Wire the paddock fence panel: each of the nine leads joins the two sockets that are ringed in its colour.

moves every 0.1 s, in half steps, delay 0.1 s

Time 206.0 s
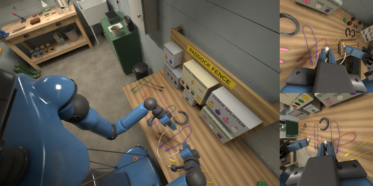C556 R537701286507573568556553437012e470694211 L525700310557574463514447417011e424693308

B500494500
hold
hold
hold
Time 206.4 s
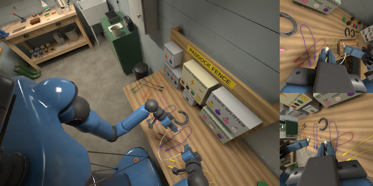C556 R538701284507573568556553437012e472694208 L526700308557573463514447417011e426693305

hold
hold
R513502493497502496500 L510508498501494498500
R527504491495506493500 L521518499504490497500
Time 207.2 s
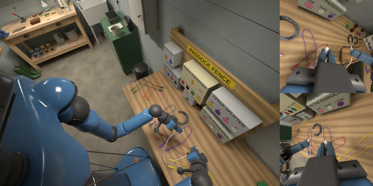C556 R549703280519577561555543428012e474693210 L536710309563573474524450417011e426693304

R604518472485518490500 L596582506511484501500
R606520473484518492500 L597580509512486504500
R601516477483516494500 L595574512512488504500
R595516481482512495500 L589568514513490502500
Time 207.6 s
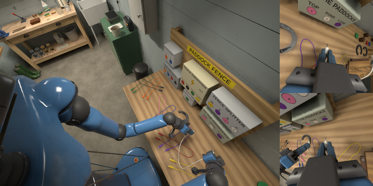C556 R572707275532581549547531418012e485691214 L557728311563576486534457416011e439692306

R582514488484510496500 L576556514513490500500
R569510492486508497500 L563540512512492499500
R549506496488504496500 L546524510508494497500
R531504500492502498500 L528514507506498496500
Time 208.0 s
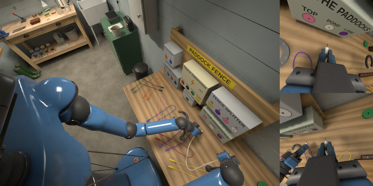C556 R589710273536586537542520412012e498687219 L573739314563577497539464415011e455687307

R513502502 L512506504
R502498501
hold
hold
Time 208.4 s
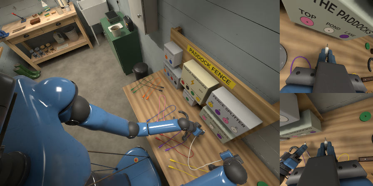C556 R592710273537586535542518411012e502685221 L575740315564576499539466415011e458685307

R500500500
hold
hold
R499500502 L499498502
hold
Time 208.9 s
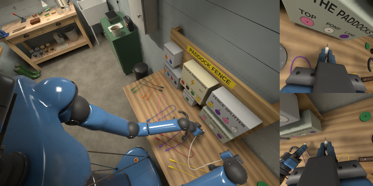C556 R592710273537586535542518411012e502685221 L575740315564577499539466415011e458685307

hold
hold
L519500512502498501500
L537500521
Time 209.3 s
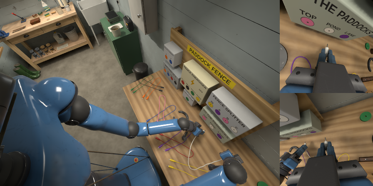C556 R592710273537586535542518411012e502685221 L575740315564577499540466415011e458685307

L543500522500498500500
L537500519
L527498514
L518498509
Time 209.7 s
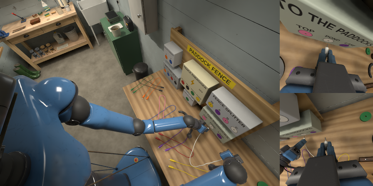C556 R592710273537586535542518411012e502685221 L584740320564577500541466415011e468680309

L514498507
L511498505
L507498504
hold
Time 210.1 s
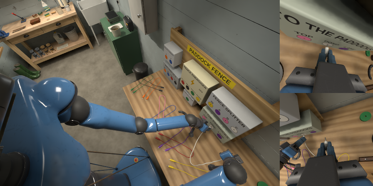C556 R592710273537586535542518411012e502685221 L587740321564577500541466415011e472677310

hold
L509498505501500498500
L516496508
L521496511502498496500
L523494512
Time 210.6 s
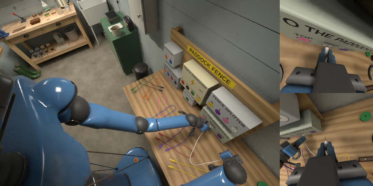C556 R592710273537586535542518411012e502685221 L588740321564577500540466415011e474676310

L529492515503498495500
L532490516502498492500
hold
hold
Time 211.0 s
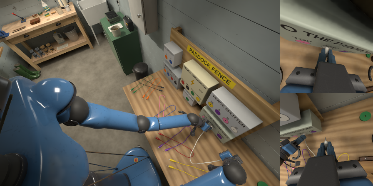C556 R591710273537586535542518411012e501685221 L589740322564577500540466415011e476674311

L518494509503498495500
L509496505502498496500
hold
L509496505
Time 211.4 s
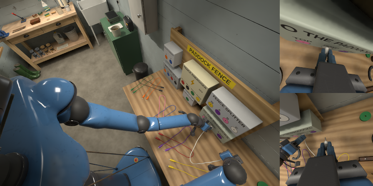C556 R592710273537586535542518411012e502685221 L589740322564577500540466415011e475675311

hold
L509496505501498498500
hold
hold
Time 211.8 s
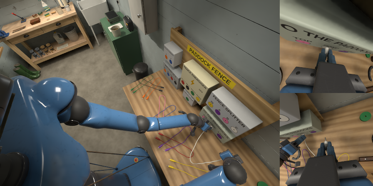C556 R592710273537586535542518411012e502685221 L589740322564577500540466415011e475675311

L502500501500500500500
hold
hold
hold
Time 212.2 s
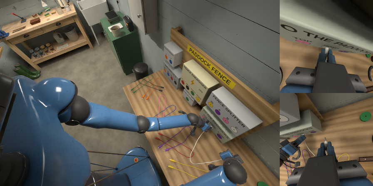C556 R592710273537586535542518411012e502685221 L589740322564577500540466415011e475675311

L500500500
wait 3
L500500500500500500519
hold
hold
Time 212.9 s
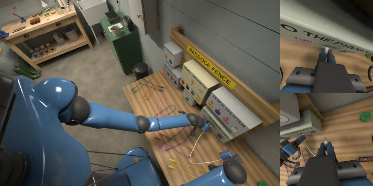C556 R592710273537586535542518411012e502685221 L589740322564577500540466415011e475675311

hold
hold
hold
hold
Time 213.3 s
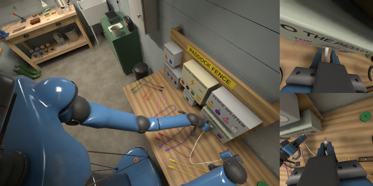C556 R592710273537586535542518411012e502685221 L589740322564577500540466415030e475675311

R496496503 L497494501
R494490508 L495486504501500498500
R487484516 L483476503
R484478523499500497500 L465466498501498498500
R481470528 L450460492500500496500
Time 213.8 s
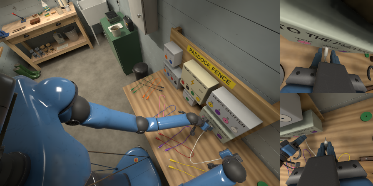C556 R591709275537586535542518411012e501685222 L588738322565576500540466415030e472677310

R477466531501498498500 L437458486502502492500
R478462538502498496500 L426460482503502490500
R477462545 L417462478504504488500
R484464546 L406458481504504488500
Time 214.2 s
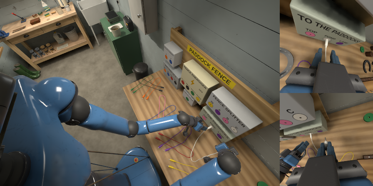C556 R586702282539585535543517411012e501685225 L575729320568573501538465414030e455686308

R490470542 L398454489505504491500
R495474536501498503500 L392450501505502498500
R499482529498500504500 L388446513507500504500
R502488523 L385442527509498509500
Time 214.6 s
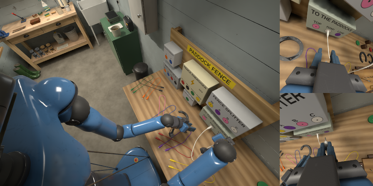C556 R584695291538585535543517412012e503682230 L553719318572569502534466412030e433693304

R505492516499502502500 L386444539510496516500
R504494509 L394452545509496522500
L408464548507496530500
R500500500 L434478538504498531500
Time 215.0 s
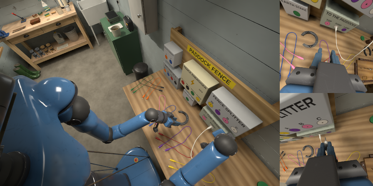C556 R585693295537586534542517411012e506680233 L528707325565576508539476411030e419694302

L462490526503500526500
L482498513502500519500
L495500506500500509500
hold
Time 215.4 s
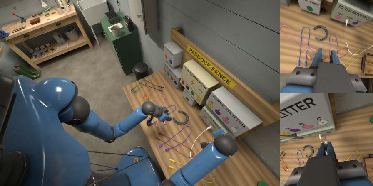C556 R585693295537586534542517411012e506680233 L518703331549586510543486411030e424694304

L498500499
hold
hold
hold
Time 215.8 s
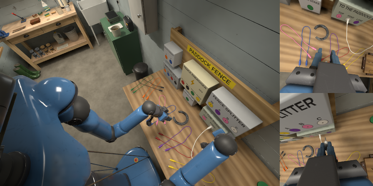C556 R585693295537586534542517411012e506680233 L518704331549587510543486411030e424694304

R500498500499500502500
hold
hold
R503500499
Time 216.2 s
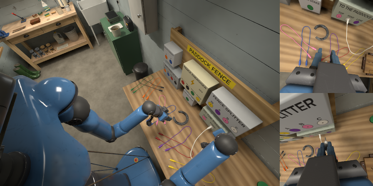C556 R585693295536587534542517411012e506680234 L518704331549587510543486411030e424694304

R519498507501500498500
R535498515
R541498516
R539498515
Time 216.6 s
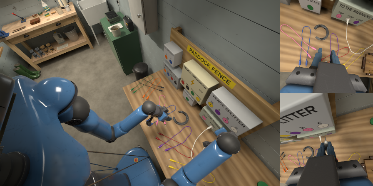C556 R588693297537586534542517411012e509678235 L518703331549587510543486411030e424694304

R529500513
R518500509
R512498506
R511498505
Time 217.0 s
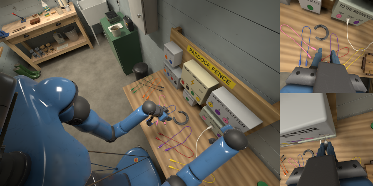C556 R595693300537586534542517411012e513674238 L518704331549587510543486411030e424694304

R507498504
hold
hold
hold
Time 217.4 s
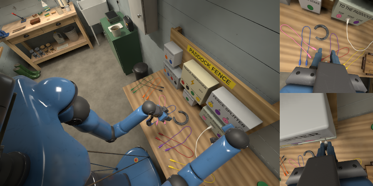C556 R597693300537586534542517411012e514673238 L518704331549587510543486411030e424694304

R506500501
R513498505501502498500
R519498507502502496500
R523498507
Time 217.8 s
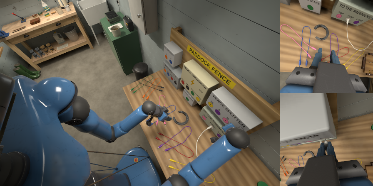C556 R598693301537586534542517411012e516672239 L517703331549587510543486411030e424694304

R525498508
R529498510503502495500
R525498508
R521498506
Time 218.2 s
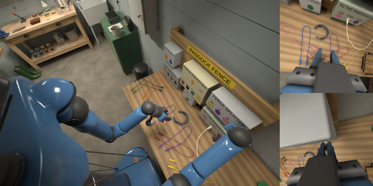C556 R599693302537586534542517411012e517670240 L517703331549587510543486411030e424694304

R514498503
R504498500501500498500
R503498499
hold
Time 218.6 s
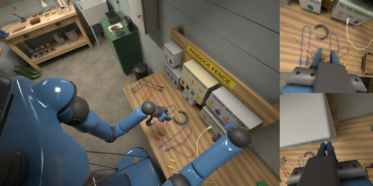C556 R599693302537586534542518411012e516671239 L517703331549587510543486411030e424694304

hold
R500498500500500500500
hold
hold
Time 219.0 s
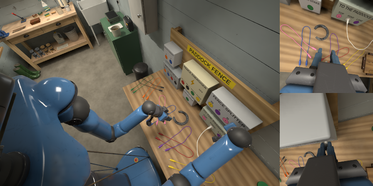C556 R599693302537586535542518411012e516671239 L518704331549587510543486411030e424694304

hold
R498498499500500500519
hold
hold
hold
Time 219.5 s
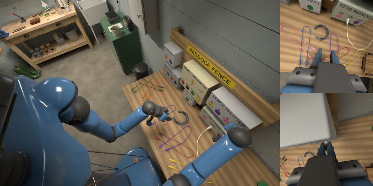C556 R599693302537586535542518411014e516671239 L518704331549587510543486411030e424694304

hold
R500500500
R500500500
R497490496501500498500 L500500500505510503500
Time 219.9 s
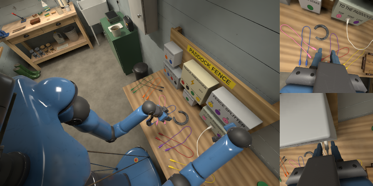C556 R599693302537586535542518411031e516671239 L518704331549587510543486411030e424694304

R491478491 L499502497512522504500
R476462481502502496500 L498504490520538506500
R458450472503502495512 L497506485527556509504
R439456465507500495500 L496510478529568513500
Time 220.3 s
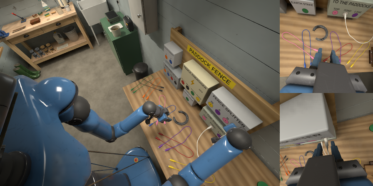C556 R596687299539585535542518411031e515673238 L518704330547588509523498403030e424694304

R426468465513500491500 L495512470529574513500
R410484461519504494500 L494518463529576513500
R394496457523506498500 L494522459529578513500
R384508454528512507500 L494526454527578514500
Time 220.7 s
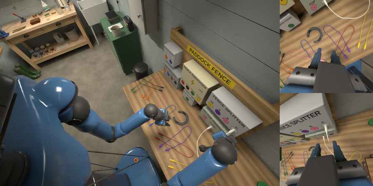C556 R575681289544577545541528413043e498685227 L517709322541591503460521411034e424694303

R375518454531516518500 L493528452525578513500
R372530455533520532500 L491530451523578512500
R374538456535524545500 L491534451520580513500
R375546459532528557500 L494536450518580514500
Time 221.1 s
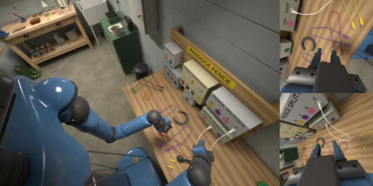C556 R552685280538574556523551417043e481692215 L515715312533594498420528447034e424694303

R376552462530530565500 L494538450518580514500
R381556464527534570500 L493540452515580514500
R389558466523536574500 L492542453512582515500
R403554471519538577500 L493544456511582514500
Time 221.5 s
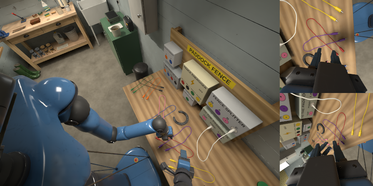C556 R526696272517574565474567431043e458693200 L514723301520598494402521507034e426693303

R416550475516538578500 L494546459508580515500
R432546479513540576500 L496548464507580517500
R446542484512542573500 L495552470503580520500
R459536488513542572500 L497552476500578522500
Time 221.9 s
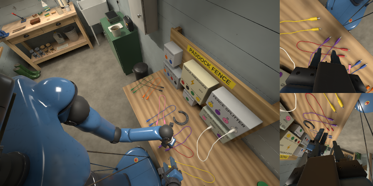C556 R509707266496569572422543454043e442690194 L513734293503600493423507564034e432693302

R471528492513540567500 L497550483498572521500
R482518495509530552500 L498540490495556518500
R492510498507520535500 L498526495495538513500
R497504501504512518500 L501512498498520508500
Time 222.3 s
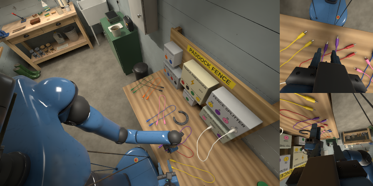C556 R503712265487559580402506480043e434687196 L512744289484599493461500592034e441691301

L500504500499506502500
hold
hold
L500506500498500504500
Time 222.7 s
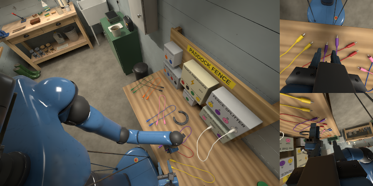C556 R503713265487557581401501483043e434687196 L512745289482598494466500594034e443691300

L500514500495502509500
L500524500493502514500
L501532498490502520500
L500532500493502523500
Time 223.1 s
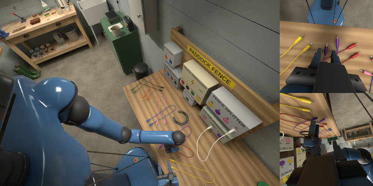C556 R503713265487557581401501483043e434687196 L512749289474596490467501594034e447690301

L500526500495502522500
L500518500496500516500
L500510500497500510466
hold
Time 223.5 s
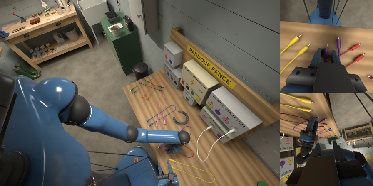C556 R503713265487557581401501483043e434687196 L512755289460590486468500595034e457686301

hold
hold
hold
hold
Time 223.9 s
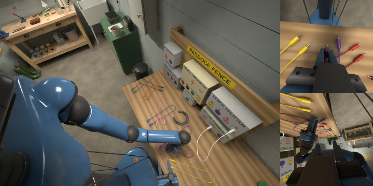C556 R503713265487557581401501483043e434687196 L512755289459590486468500595013e458686301

hold
hold
L498500499499498502500
L499496502498490504500
L500490504496476507500
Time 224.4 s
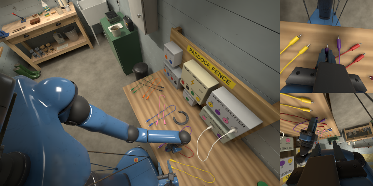C556 R503713265487557581401501483043e434687196 L512755289459590486468500595012e458685301

L502480505492458512500
L504472506488442514500
L504466509482432518500
L504462511478426520500
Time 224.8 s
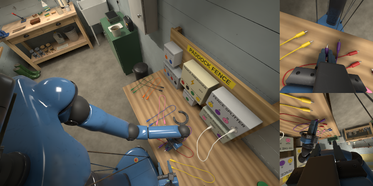C556 R503713265487557581401501483043e434687196 L512751290459585468441501581012e458685305

L504458513474424520500
L506454514469424516500
L510450516464426513500
L511444519460430509500
